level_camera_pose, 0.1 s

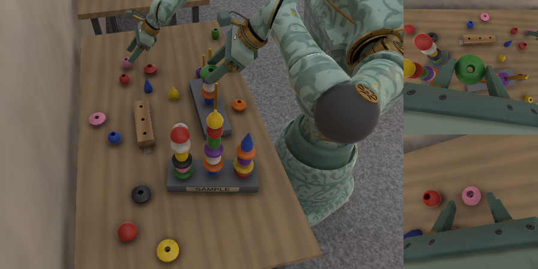R -275 769 1015, -63 77 -14, -21 0 98, 60. L 24 520 622, -64 77 5, 9 1 100, 56. Base. Camera 826, 0 78 62, 100 0 0
R431692504437577486479500598060 L506630406436577505509501600056 B500500500

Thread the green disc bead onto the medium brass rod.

R431692503437576486479500598060 L509637414436577499499500600052
